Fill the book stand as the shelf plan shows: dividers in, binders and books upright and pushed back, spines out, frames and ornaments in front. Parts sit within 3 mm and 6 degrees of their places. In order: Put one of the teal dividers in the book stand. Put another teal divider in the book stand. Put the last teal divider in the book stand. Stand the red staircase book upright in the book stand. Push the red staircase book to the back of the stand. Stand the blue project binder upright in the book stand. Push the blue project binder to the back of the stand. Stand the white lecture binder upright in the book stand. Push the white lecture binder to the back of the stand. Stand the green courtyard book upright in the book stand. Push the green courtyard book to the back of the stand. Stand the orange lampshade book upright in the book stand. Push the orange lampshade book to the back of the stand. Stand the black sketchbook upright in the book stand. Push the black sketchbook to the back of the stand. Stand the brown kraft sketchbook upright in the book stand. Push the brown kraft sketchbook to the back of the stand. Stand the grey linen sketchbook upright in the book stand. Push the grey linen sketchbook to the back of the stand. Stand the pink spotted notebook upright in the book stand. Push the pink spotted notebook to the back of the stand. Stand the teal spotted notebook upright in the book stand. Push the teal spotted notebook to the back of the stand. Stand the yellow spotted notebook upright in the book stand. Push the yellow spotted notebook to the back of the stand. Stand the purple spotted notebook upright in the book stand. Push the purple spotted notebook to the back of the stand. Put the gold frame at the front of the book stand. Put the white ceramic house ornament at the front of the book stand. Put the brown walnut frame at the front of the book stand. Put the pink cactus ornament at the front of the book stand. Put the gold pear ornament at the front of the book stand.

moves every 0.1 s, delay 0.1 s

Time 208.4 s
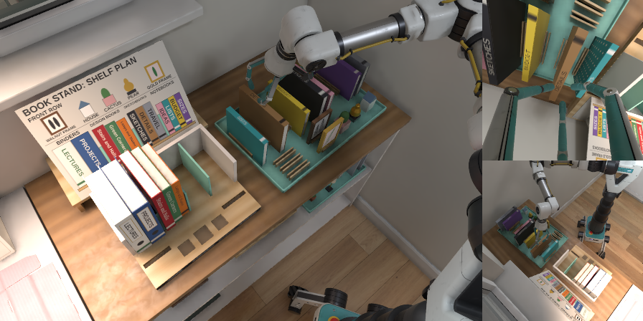C559 R516699439475595518417489445040t500474699i523513699m477513700e625619416

R531497559498494491500e497498500
R532499557498494491500e492496500
R532501554498495492500
R528504546499495493500
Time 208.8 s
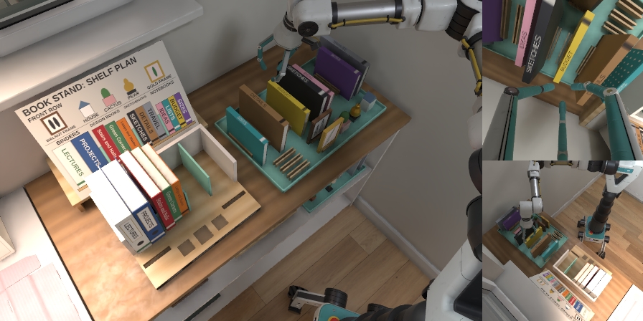C559 R525699458482597514420494440040t500474699i523513699m477513700e625619416

R523506536499496494500
R517507524
R511508515500499497500
R507507508
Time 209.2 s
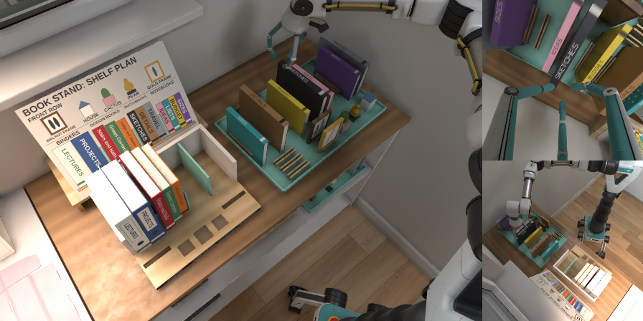C559 R534701472489599511423498436040t500474699i523513699m477513700e622618416

R504505504
R503503501
hold
hold
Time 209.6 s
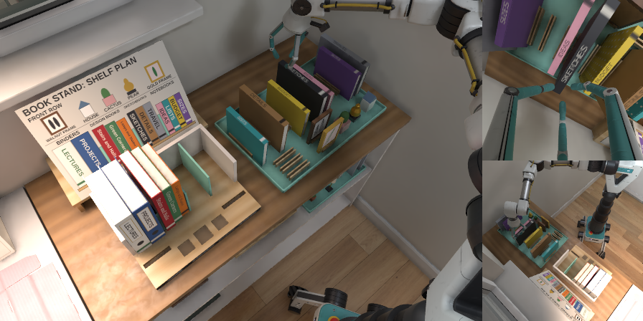C559 R536704475490599511424499435040t500474699i523513699m477513700e621618416

hold
hold
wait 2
R500502498501500499500
R500507498
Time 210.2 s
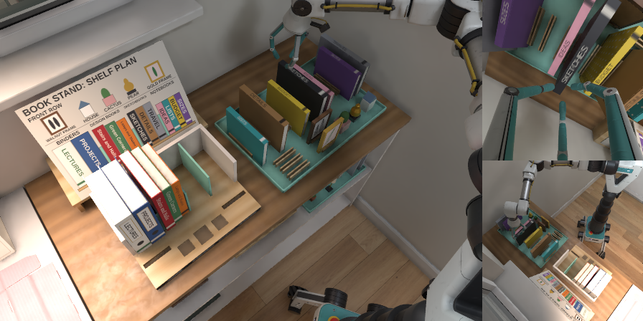C559 R536704475490599511424500436040t500474699i523513699m477513700e621618416

R500512498
R500516499501500500500
R501518499
R501519498
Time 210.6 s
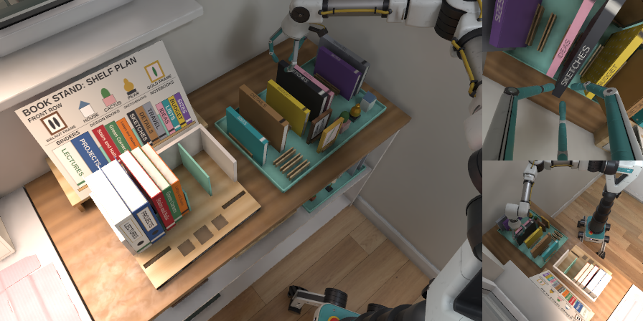C559 R536709475491599512424501435040t500474699i523513699m477513700e620619417

R501516498
R501513498
R501508498
R501503498
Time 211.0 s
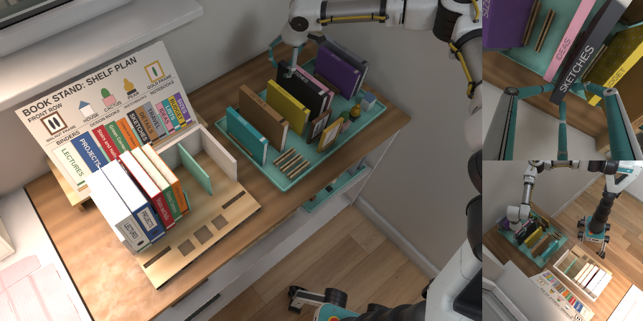C559 R536715475491599512424501435040t500474699i523513699m477513700e619620417

hold
hold
Rt500503500i498499500m503499500
Rt500508500i493496500m508496500
Rt500504500i498499500m502499500
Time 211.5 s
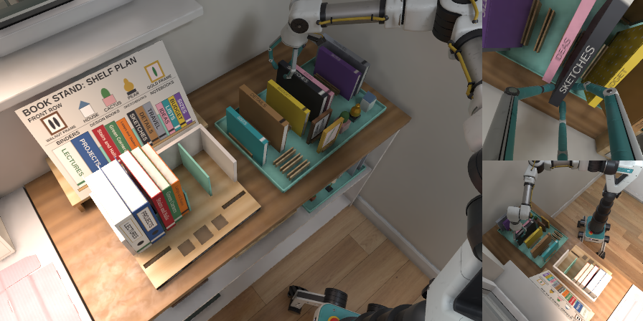C559 R536716475491599512424501435036t500476699i521513699m479512700e618620417

Rt500508497i489493496m511493496
Rt500520492i475485489m525485489
Rt500533486i462477480m538477480
Rt500535485i471478484m529478483
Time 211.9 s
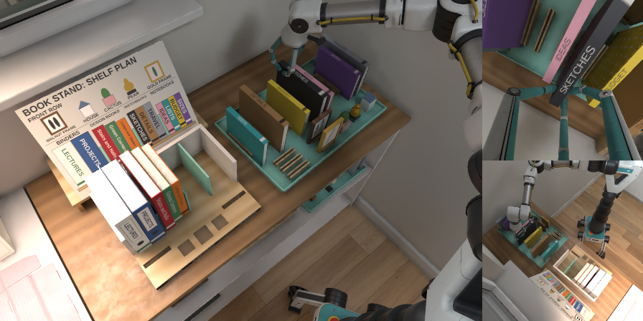C559 R536716475491599512424501435015t500480698i506509695m495509695e619621417

Rt500538484i477476486m523475486
Rt500536485i478474486
Rt500535486i479473486m521473485
Rm521472485
Ri480473486m520472486
hold
Rt500536485i482472486m518472486
hold
Ri483472487m517471486
hold
Rt500537485i485472488m515471487
hold
Ri487471488m514471487
Rm513471488
Rt500538484i488471489m512471488
R501493498i489471489m511470488
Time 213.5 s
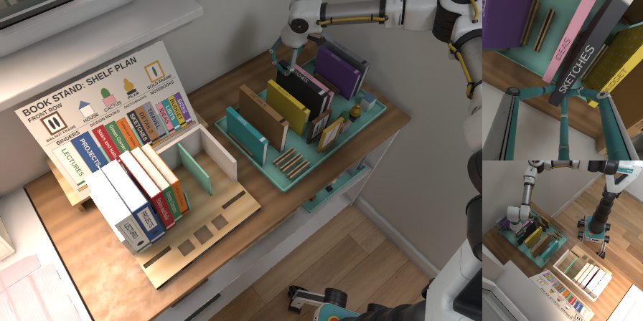C559 R536716475491599512424501435012t500478698i504507695m496507696e619621417

R501486498
R501476498501500500500i491471490m510470489
R501466498
R501459498502500501500
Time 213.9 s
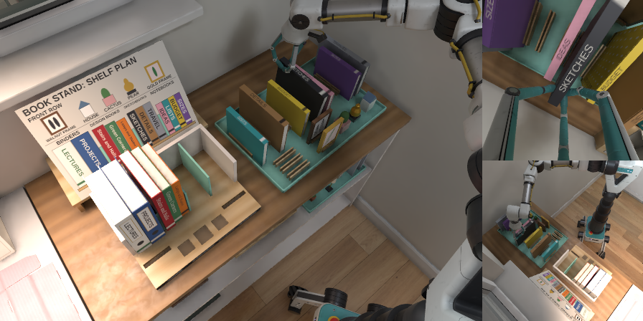C559 R536712475491599513424501435012t500478698i505506696m495506696e620620417

R502453498e506492498
R502451497502500502500
R502447497504500503500
R503444496507500505500t500540483i489471488m510472489
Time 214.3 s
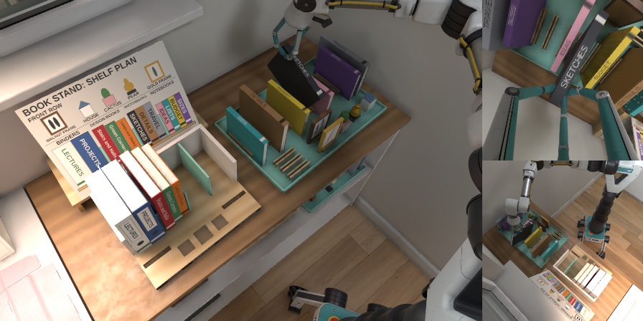C559 R536696475488598515424500436012t500477698i505506696m496506696e624618416

R503437495511500508500
R504432494513500510500t500538486i470480481m529480482
R505429494515499512500
R500431489514499511500
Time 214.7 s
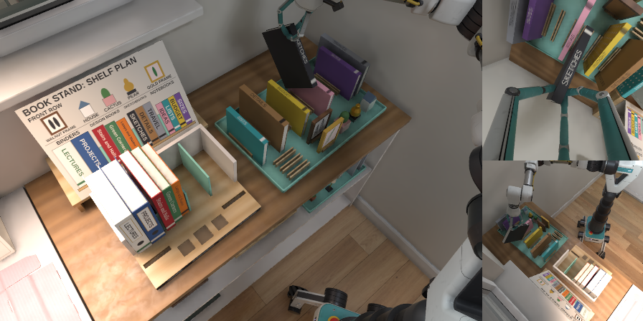C559 R536676475478594527423501436012t500479698i505507696m497507695e633619414

R494435481510500508500i471477480
R484445469507500506500i471478481
R474458457505500504500
R468471447504500503500
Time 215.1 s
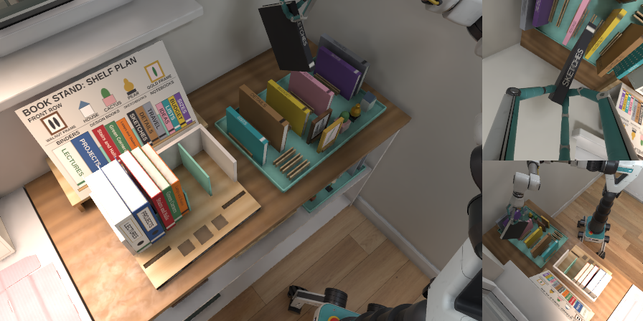C559 R532655469469587538424501435013t500480698i505508696m498508695e638620413

R465480442504500503500i470478480
R464485440504500503500i470478481
R464489440503500503500
R463491439503500504500
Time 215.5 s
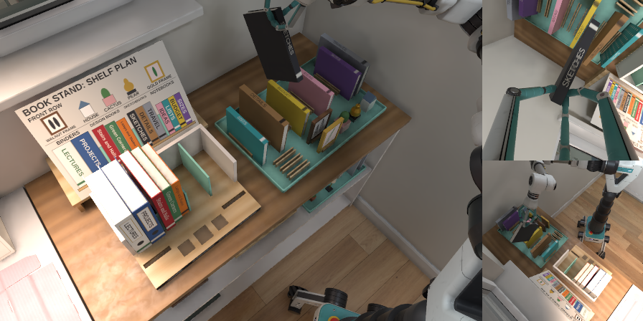C559 R520648450466584542423501436013t500480698i505508696m498509695e633617414

R463492439503500504500
R464493439504500503500e469478502
R463493439504500503500e465474501
R463493438504500504500e461473499
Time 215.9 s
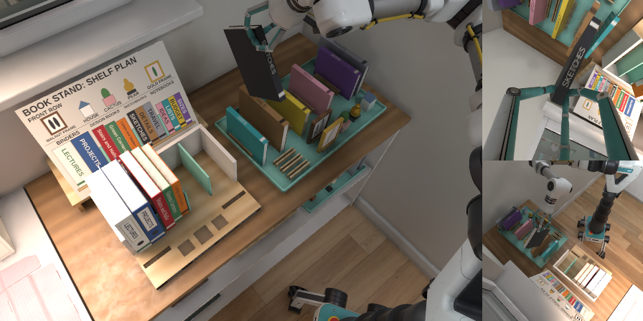C559 R507647430463581546423501436013t500480698i505508696m498509695e621613416

R463495437504500504500e455476497
R464497438504500504500e452480495
R464498439504500504500e449480492
R465499439505500504500e446481489
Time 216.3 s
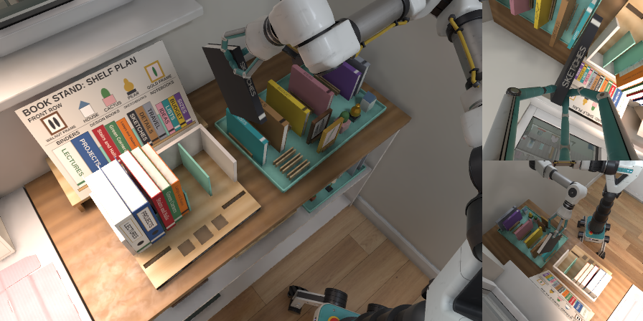C559 R492646407459576550423501436013t500480698i505508696m498509695e600601414

R464501439505500505500e444484486
R465502439505500505500e442486482
R464504438505499505500e440487477
R465505439506499505500
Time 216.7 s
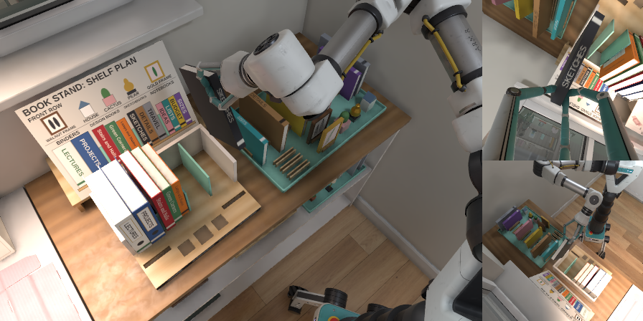C559 R480646389456571554423500437013t500480698i505508696m498509695e584596410

R466508440506499505500
R469510445505500505500
R474512453504500504500
R481512465503500503500e466504478
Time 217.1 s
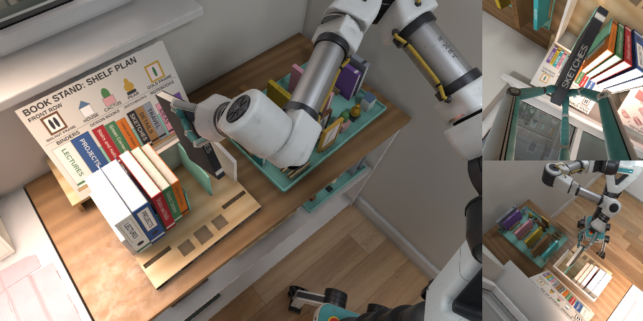C559 R468650370452565558423500436013t500480698i505508696m498509695e562593399

R489512477503499502500e479504486
R494509487502499502500e488503491
R498507492
R499504495
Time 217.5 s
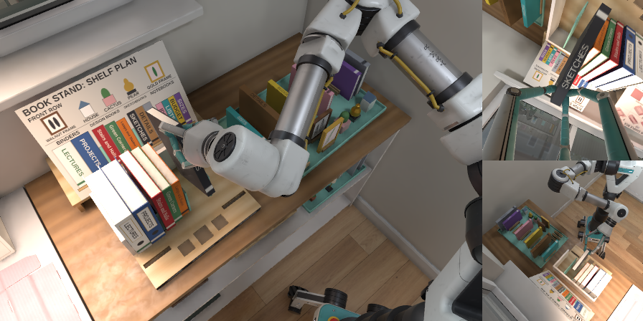C559 R463655362450563560423500436013t500480698i505508696m498509695e552595392

hold
hold
R502498498
hold
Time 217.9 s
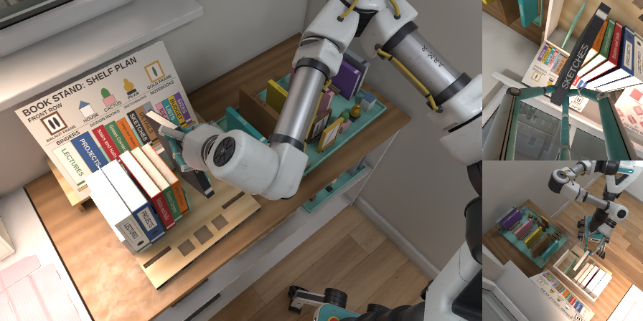C559 R463656362450563560423500436013t500480698i505508696m498509695e551595392

hold
hold
R501497498501501500500
hold
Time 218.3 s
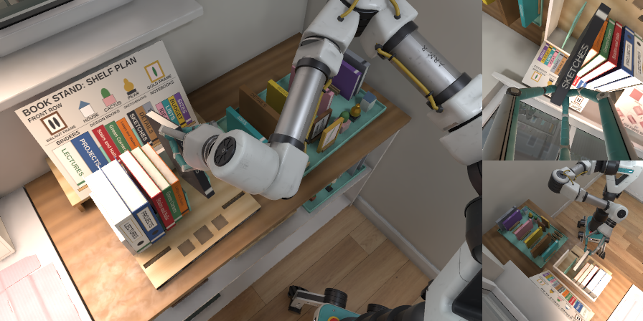C559 R463656362450563560423500436013t500480698i505508696m498509695e552595392

hold
hold
hold
hold
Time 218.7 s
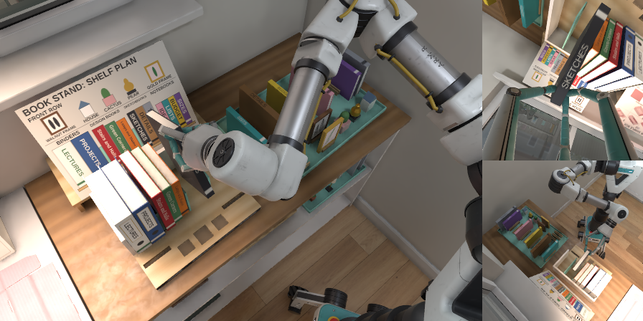C559 R463656362450562560423500436013t500480698i505508696m498509695e551595391

hold
R497498503500500501500
R493500510
R489507518499501502500
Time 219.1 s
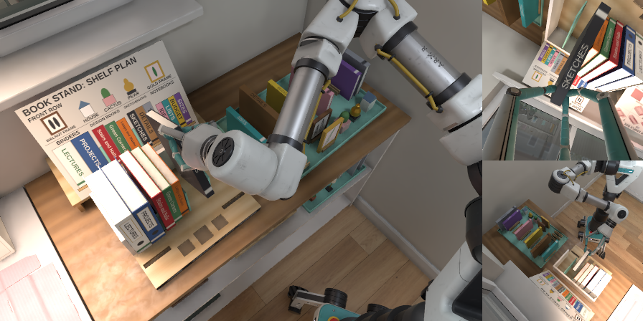C559 R462656363450562560423500436013t500480698i505508696m498509695e552596392

R487516521499501502500
R489530515
R493542505500500502500e495525503
R495549497e491527500
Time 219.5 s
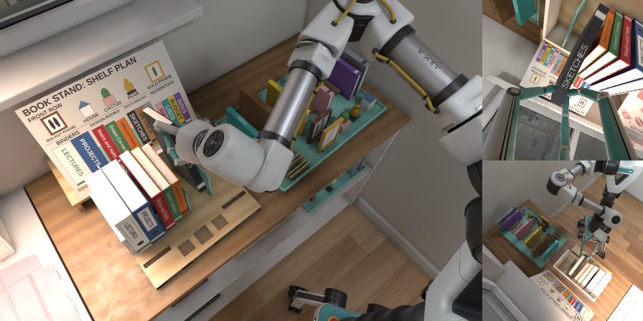C559 R458665369450562560422497437013t500480698i505508696m498509695e552602394

R495550493e487527495
R496544493e489525496
R498537494e492520497
R500527497
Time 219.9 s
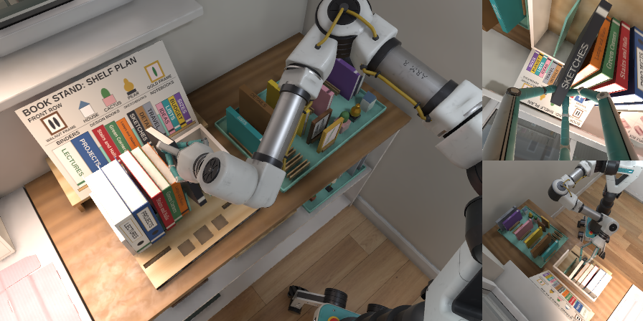C559 R456681368449562560422497437013t500480698i505508696m498509695e548609393

R501518497
R504510493
R508505488
R515504481
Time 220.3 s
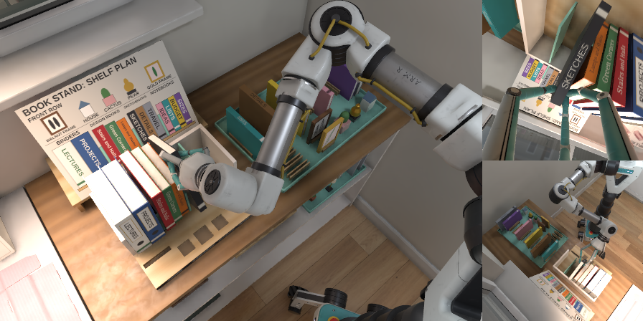C559 R456688367449562560422497437013t500480698i505508696m498509695e546613392

R520506476
R523509472
R524512470
R524514470e489510490
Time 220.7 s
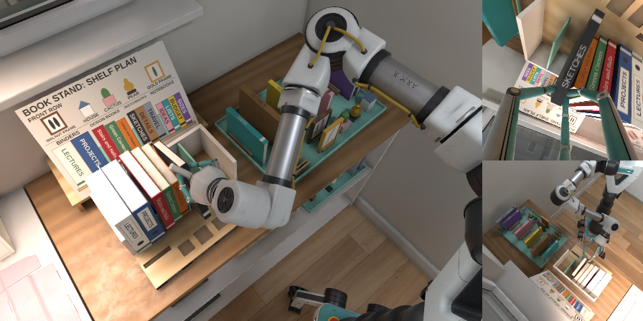C559 R464691358449562560422496437013t500480698i505508696m498509695e543617389

R522516472e490510491
R518514478
R513511484
R508507492
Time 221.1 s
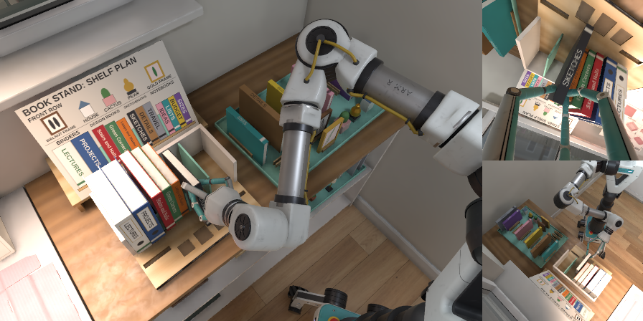C559 R470695350449561560422497437013t500480698i505508696m498509695e539620386

hold
R501501499
hold
hold
R500501501t500486500i517504503m481504504
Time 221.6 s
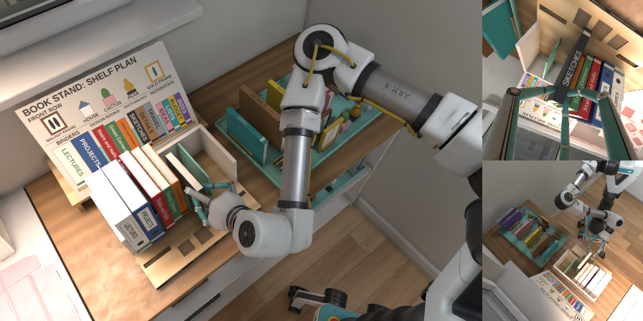C559 R471696349449561560422497437013t500480698i505508696m498509695e539621385

Ri518505504m480504505
R500500500t500485501i518505504m477504506
R500499499t500483501i516507502m481507503
Rt500490501i513507500m486508500
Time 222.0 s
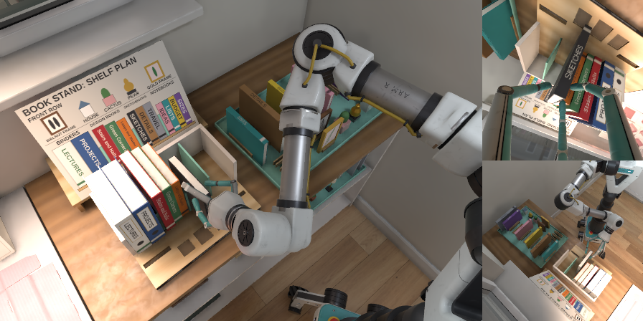C559 R471697349449562560422497437047t500464699i523513700m476512701e539621385

Rt500496501i512508499m489508499
Ri507505499m495505499
Rt500502500i503502499
Rt500501500
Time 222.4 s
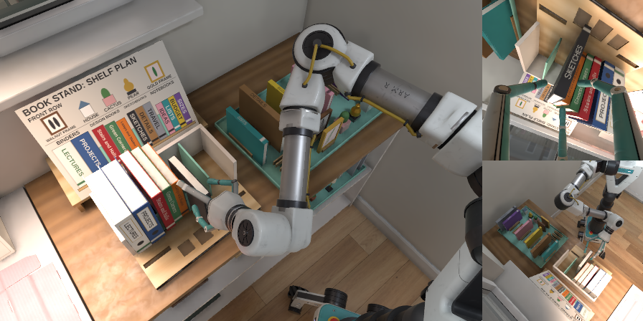C559 R471697349449562560422497437072t500458700i537521699m463522700e539621385

hold
hold
hold
R501499499
R500500499
R500501499
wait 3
